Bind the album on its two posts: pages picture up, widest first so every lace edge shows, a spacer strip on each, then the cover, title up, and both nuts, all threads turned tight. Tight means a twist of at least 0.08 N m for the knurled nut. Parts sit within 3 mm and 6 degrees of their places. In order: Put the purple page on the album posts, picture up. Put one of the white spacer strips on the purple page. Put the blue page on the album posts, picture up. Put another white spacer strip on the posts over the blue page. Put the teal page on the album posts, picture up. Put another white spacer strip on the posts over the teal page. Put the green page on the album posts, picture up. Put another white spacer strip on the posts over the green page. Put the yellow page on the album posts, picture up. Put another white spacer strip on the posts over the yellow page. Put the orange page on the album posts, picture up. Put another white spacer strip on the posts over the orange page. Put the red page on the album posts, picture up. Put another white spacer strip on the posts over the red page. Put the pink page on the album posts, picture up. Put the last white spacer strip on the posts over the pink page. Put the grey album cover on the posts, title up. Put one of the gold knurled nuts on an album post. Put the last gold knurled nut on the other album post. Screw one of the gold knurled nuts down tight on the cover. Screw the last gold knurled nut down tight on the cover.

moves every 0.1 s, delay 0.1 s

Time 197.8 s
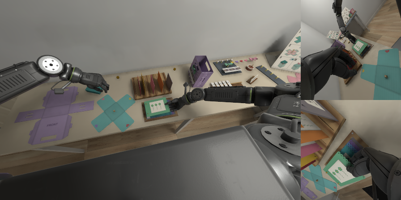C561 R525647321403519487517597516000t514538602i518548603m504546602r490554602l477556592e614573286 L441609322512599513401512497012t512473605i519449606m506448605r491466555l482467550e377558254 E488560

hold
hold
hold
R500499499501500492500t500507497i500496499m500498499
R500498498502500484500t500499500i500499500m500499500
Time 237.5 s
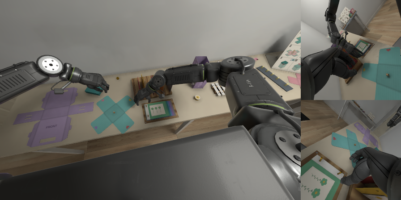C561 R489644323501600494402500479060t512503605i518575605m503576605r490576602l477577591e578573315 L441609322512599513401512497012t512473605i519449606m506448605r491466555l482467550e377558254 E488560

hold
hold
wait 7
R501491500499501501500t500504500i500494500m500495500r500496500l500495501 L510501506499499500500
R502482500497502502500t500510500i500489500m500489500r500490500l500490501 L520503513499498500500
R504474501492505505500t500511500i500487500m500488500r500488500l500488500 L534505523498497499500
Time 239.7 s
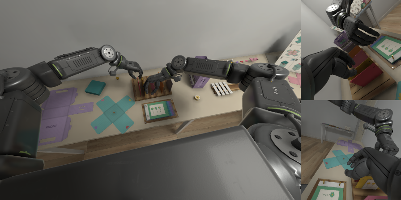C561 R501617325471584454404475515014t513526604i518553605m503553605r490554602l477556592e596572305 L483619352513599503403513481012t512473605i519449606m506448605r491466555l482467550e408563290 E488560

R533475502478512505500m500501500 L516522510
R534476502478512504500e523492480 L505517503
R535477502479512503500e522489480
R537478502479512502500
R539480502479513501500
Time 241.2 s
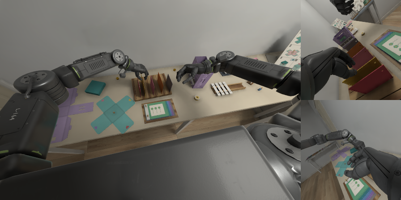C561 R537597327438538431426501567017t513524605i518553605m503554605r490554602l477556592e618562281 L489626357514599503403514478012t512473605i519449606m506448605r491466555l482467550e417570294 E488560

hold
L497506498
L495513498
L495518498
L496517498
L498511498
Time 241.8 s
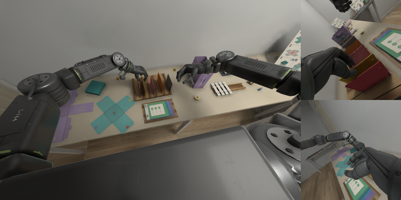C561 R537597327439538431426501567017t513524605i518553605m503554605r490554602l477556592e618562281 L487631357514599503403514478012t512473605i519449606m506448605r491466555l482467550e417572293 E488560

L499506498
hold
hold
hold
hold
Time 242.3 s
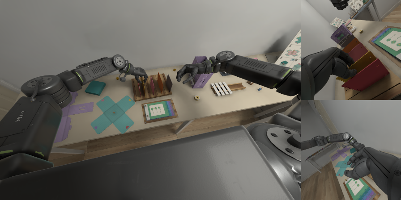C561 R537597327439538431426501567017t513524605i518553605m503554605r490554602l477556592e618562281 L487633356514599503403514478012t512473605i519449606m506448605r491466555l482467550e418574293 E488560

Lt500495500i500506500m500505500
hold
Lt500495500i500507500m500506500
Lt500495500i500506499m500506500
Lt500495500m500505500
Lt500498499m500501499
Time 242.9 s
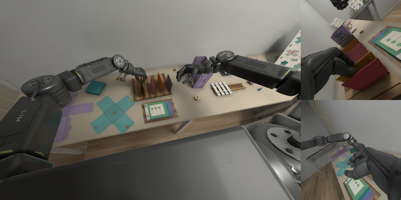C561 R537597327439538431426501567017t513524605i518553605m503554605r490554602l477556592e618562281 L487633356514599503403514478000t512468605i520456606m506455606r491466555l482467550e418574293 E488560

Lt501492496i499505498m499502497r500500499l500500499
Lt502486494i498508497m499505496r500500497l501500498
Lt502485494i498508497m499506497
Ll501499498
Lr500500498l501500498
Lr500500498
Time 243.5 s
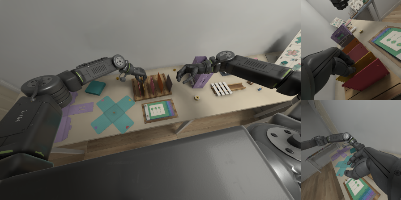C561 R537597327439538431426501567017t513524605i518553605m503554605r490554602l477556592e618562281 L487633356514599503403514478000t512466604i520457606m505456605r492466552l482467547e418574293 E488560

Li497508496r500500498l500500498
L499494499
L500487499r500500498l500500498
L500478499e497485503
L499471498
L499460498i499508497r500499498l500499499
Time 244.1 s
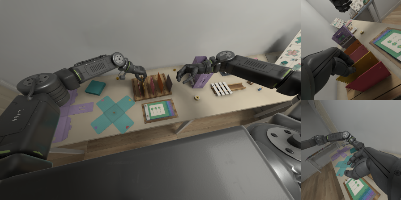C561 R537596327439538431426501567017t513524605i518553605m503554605r490554602l477556592e618562281 L487628356514599503403514478000t512466604i519457605m505456605r492467550l482467545e417572293 E488560

L499449498
L500439499
L500434497500501500500e494464500
L504441484502505499500e490467498
L510454467505511498500
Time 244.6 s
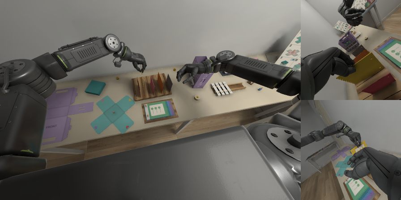C561 R537596327439538431426501567017t513524605i518553605m503554605r490554602l477556592e619562280 L487606356513599503403514478000t512466604i521458605m505456605r492466548l482466544e414560294 E488560

L515471450508516496500
L518482440509520495500
R497500497498500502500 L520492434510521495500e479502486
R496502495494500504500 L521499432510522495500e484506489
R492507491489500507500e496510504 L522505431510522495500e486508491
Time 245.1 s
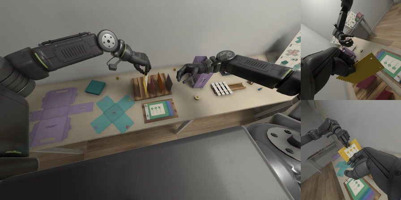C561 R537596327438537431426501567017t513524605i518553605m503554605r490554602l477556592e619562281 L494596336520597512402520503000t512466604i521458605m505456605r492466548l482466544e405554289 E488560

R489511487486500509500e496521501 L521509432510522495500e490512493
R484512482493500505500e499520496 L521510432510522495500e493513494
R481510477503500499500 L521511432510522495500e497514497
R479507475510500494500 L520510435509521495500e501510500
R480507475512500492500 L518509440508520495500e504509502
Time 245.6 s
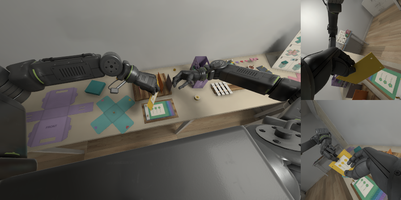C561 R531600321436527428425502567017t513524605i518553605m503554605r490554602l477556592e618568280 L504599309530593518409523536000t512466604i521458605m505456605r492466548l482466544e401557286 E488560

R481508478509500494500 L515506451507516496500
R483508480 L512504462505513497500
R488506486 L507503476503508498500
R493503492 L503501487
hold
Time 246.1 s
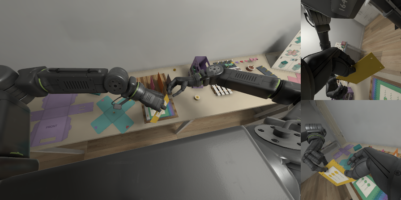C561 R525604313439538431425501567017t513524605i518553605m503554605r490554602l477556592e619567278 L509602293538590519419523554000t512466604i521458605m505456605r492466548l482466544e402559287 E488560

R498500498
Li497508496r500499499l500499499
hold
hold
hold
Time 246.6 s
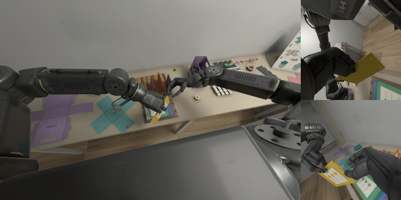C561 R524604313438538431425501567017t513524605i518553605m503554605r490554602l477556592e619567278 L510602292539590519419523555000t512466604i520458605m505456605r492465547l482465543e402559287 E488560

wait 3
R500501496499503501500
R502503493498506501500
R502505490498508502500
R500507488498509502500
R495507487
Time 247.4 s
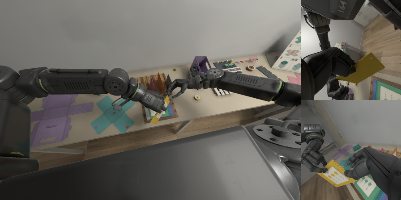C561 R525605312435536433429501570017t513524605i518553605m503554605r490554602l477556592e620566276 L510602292539590519419523555000t512466604i520458605m505456605r492465547l482465543e402559287 E488560

R490507486
R487507486
R487506488
R490504491
hold
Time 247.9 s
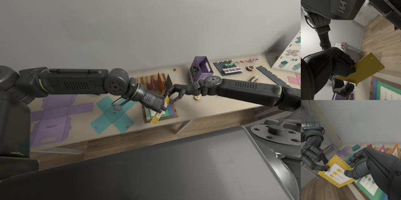C561 R521608307431534437433501574017t513524605i518553605m503554605r490554602l477556592e621566275 L509602292539590519419523555000t512466604i520458605m505456605r492465547l482465543e402559287 E488560

hold
R499499498
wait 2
Rt501509498i500494498m500494497r500501500
Rt502514496
Ri500494498m501494497
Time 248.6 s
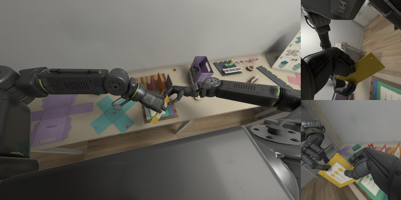C561 R520608306431534437433501574014t513526604i518552605m503553605r490554602l477556592e621567275 L510602292539590519419523555000t512466604i520458605m505456605r492465547l482465543e402559287 E488560

Rt501511497i500494498m501494497
Rt501509497i500494498m501494497
Rt501510497m500494497
Rt500512495i499494497
Rt500513494
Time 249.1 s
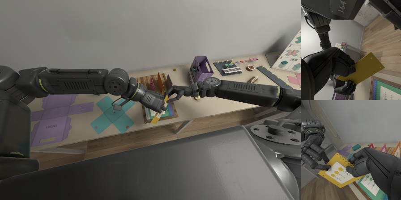C561 R520608306431534437433501574000t515536602i518546603m504547602r490555602l477556592e621567275 L509602292539590519419523555000t512466604i520458605m505456605r492465547l482465543e402559287 E488560

Rt500514493
hold
Rt500514492
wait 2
Lt501492498i499504499m500503499
Lt501500500i500501500m500501500
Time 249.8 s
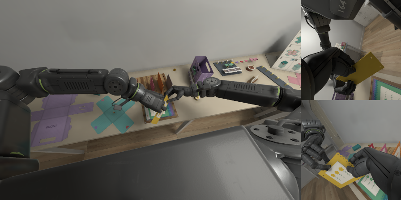C561 R520608306431534437433501574000t514538601i518547603m503547602r490555602l477556592e621567275 L510602292539590519419523555000t512466604i520458605m505456605r492465547l482465543e402559287 E488560

L500498498t500501500i500499500m500499500
L499496498t500501500i500498500m500498500
L495488496t500501500i500497500m500497500
L489479495t500502500i500497500m500496500
L478471496499498500500t500505500i500494500m500494500r500501503l500501503
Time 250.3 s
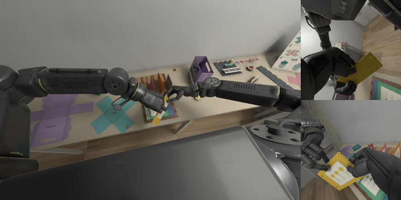C561 R520608306431534437433501574000t514538601i518547603m503547602r490555602l477556592e621567275 L509600292539590519419523555001t512469605i520455605m505454605r492465547l482465543e402559287 E488560

R499500499 L468468499498495501500
R500503500497501499500 L455475508497491503500t501502500r500501506l500501505e465487469
R502506502493503497500 L447485516496488504500i500498500e463492463
R504510504488505495500 L441497523495486504500e464497460
R506514506484506493500 L440507527494485505500r500500502l500500501
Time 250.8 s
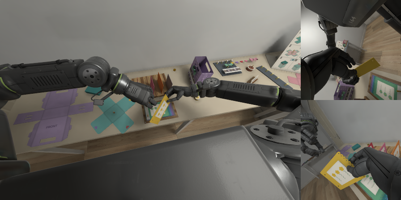C561 R521609306430533436434504575000t514538601i518548603m503547601r490555602l477556592e621567275 L496590294535592520415522547011t512473605i520449605m505449605r492466553l482466547e391554277 E488560

R507516506482507492500 L440514529494485505500r500500502l500500501
R507518507480508491500 L441519530494485505500l501501502
R508518507480509490500 L443524530494484505500
R508518507480510489500 L444527530494484506500
R508517507481510489500 L445528530494484506500e491504482
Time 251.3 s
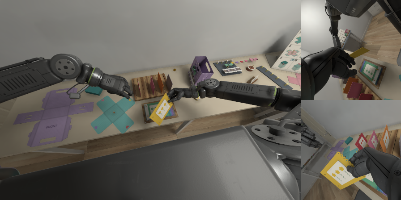C561 R523616309427524436443530577000t514538601i518548603m503547601r490555602l477556592e620567276 L472595306525595518406520526011t513473605i520449605m505449605r492466555l482467550e380556262 E488560

R508517507481511489500 L445528530494484506500e492503484
R508517507481512490500 L448525528494485505500e495503489
R508517506481512490500 L452522525495487505500e497503493
R508516506482513490500 L461517520496489504500
R508516506482513490500 L471512515498492503500
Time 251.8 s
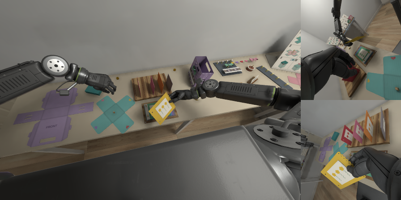C561 R527623313420519442462558572000t514538601i518548603m503547601r490555602l477556592e620567276 L450606318515598514401515504011t513473605i520449605m505449605r492466555l482467550e377558256 E488560

R508515506483514490500 L483507508499495502500
R508515505483515490500
R508515505483515490500
R507515505483515491500
R507514505483516491500
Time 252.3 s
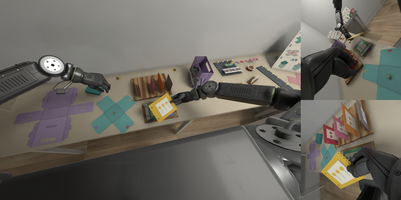C561 R530629316413517455484579560000t514538601i518548603m503547601r490555602l477556592e620567277 L442609322512598513401512496011t513473605i520449605m505449605r492466555l482467550e377559255 E488560

R507514504483516491500
R507513504484516491500 L499499499
R506514504484517492500
R506513504484517492500
R506513504484517493500
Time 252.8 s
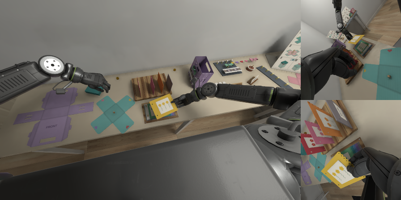C561 R532635318406519471506591540000t514538601i518548603m503547601r490555602l477556592e620567278 L442609322512598513401512496011t513473605i520449605m505449605r492466555l482467550e377559255 E488560

R505514503485515494500
R504516503488512495500
R503519501492508496500
R502520500
R501515499e496503507
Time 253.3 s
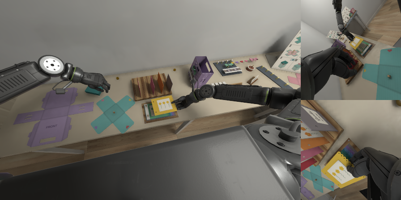C561 R534642321404523486520596519000t514538601i518548603m503547601r490555602l477556592e619568279 L442609322512598513401512496011t513473605i520449605m505449605r492466555l482467550e377559255 E488560

R500508499
hold
hold
hold
hold
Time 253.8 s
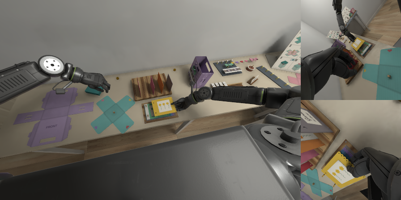C561 R534646321404524487521596517000t514538601i518548603m503547601r490555602l477556592e617569281 L442609322512598513401512496011t513473605i520449605m505449605r492466555l482467550e377559255 E488560

hold
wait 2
R493498498500500499500
R486496497500500498500
R480495495499500497500
R479495495499500497500 L500500499
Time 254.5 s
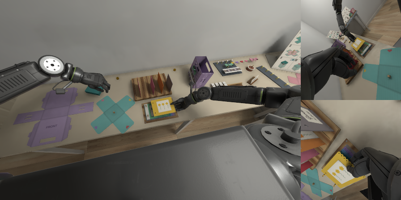C561 R533646320404524487522596517000t514538601i518548603m503547601r490555602l477556592e617569282 L442609322512598513401512496011t513473605i520449605m505449605r492466555l482467550e377559255 E488560

R480496495
R482498495500499498500
R484500495
R486500496
R490502497500500500500
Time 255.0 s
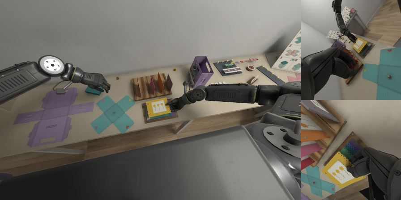C561 R525645319405528486525595517000t514538601i518548603m503547601r490555602l477556592e614570286 L442609322512598513401512496011t513473605i520449605m505449605r492466555l482467550e377559255 E488560

R494503498
R497504499
R499503499
R501502499
R502502499
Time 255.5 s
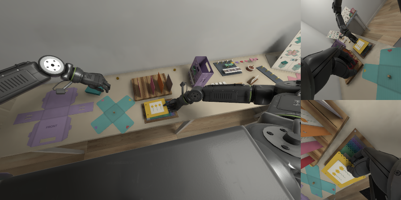C561 R522646318405528486525595516000t514538601i518548603m503547601r490555602l477556592e613572288 L442609322512598513401512496011t513473605i520449605m505449605r492466555l482467550e377559255 E488560

R501501499
R499501498
R498501498
R498501499
R499501500
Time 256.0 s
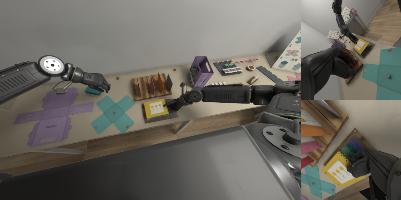C561 R522647318405528486525595517000t514538601i518548603m503547601r490555602l477556592e613572288 L442609322512598513401512496011t513473605i520449605m505449605r492466555l482467550e377559255 E488560

R500501501
R501501500
R502501499
R501501498
hold
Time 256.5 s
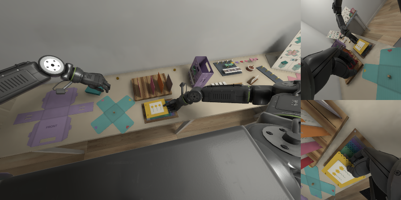C561 R522647318405528486525595516000t514538601i518548603m503547601r490555602l477556592e613573288 L442609322512598513401512496011t513473605i520449605m505449605r492466555l482467550e377559255 E488560

hold
R500500499
hold
hold
hold
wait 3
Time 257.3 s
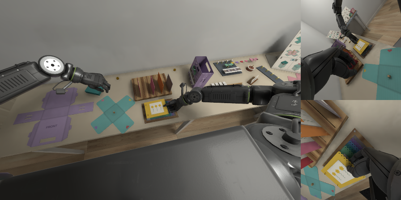C561 R522648318405528486525595516000t514538601i518548603m503547601r490555602l477556592e613573288 L442609322512598513401512496011t513473605i520449605m505449605r492466555l482467550e377559255 E488560

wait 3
R500499499501500497500
R500499499501500495500
R500499499501500495500
hold
hold
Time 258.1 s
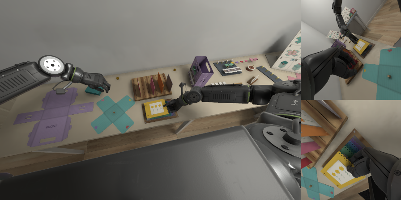C561 R522648318406531486529594517000t514538601i518548603m503547601r490555602l477556592e612572288 L442609322512598513401512496011t513473605i520449605m505449605r492466555l482467550e377559255 E488560

hold
hold
R500498499501500494500t500507497i500496499m500497499
R500496499502500488500t500501500i500499500m500499500
R500495499503500483500t500499500i500501500m500501500r500501500l500501500
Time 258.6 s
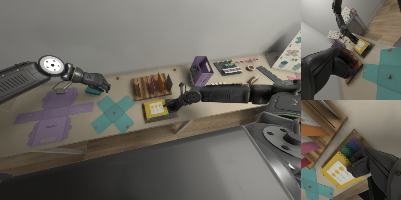C561 R522648318407534486531593518000t514538601i518548603m503547601r490555602l477556592e612572289 L442609322512598513401512496011t513473605i520449605m505449605r492466555l482467550e377559255 E488560

R501495499503500481500t500499500i500502500m500502500r500502500l500502500
R503495500503500481500t500498500i500502500m500502500r500503500l500503500
R507494501503501481500t500498500i500503500m500503500r500504500l500504500
R511492502503501481500t499486502i500510501m500510502r500508500l500508500e493494511
R513488502503500483500t499479502i500517501m500517502r500510500l500512500e495491509
